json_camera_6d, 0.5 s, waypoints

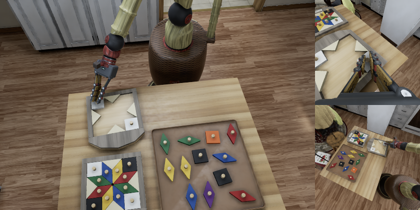R -285 -30 1171, -35 90 26, -87 -41 27, 13. Base. Camera 1025, -1 -54 -84
{"arm": {"position": [-0.285, -0.030, 1.171], "rotation": [-0.345, 0.131, -0.929, -0.871, -0.413, 0.266], "gripper": 0.013}, "base": [0.000, 0.000, 0.000]}

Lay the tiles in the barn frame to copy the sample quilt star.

{"arm": {"position": [-0.288, -0.030, 1.176], "rotation": [-0.345, 0.135, -0.929, -0.875, -0.403, 0.267], "gripper": 0.000}, "base": [0.000, 0.001, 0.000]}
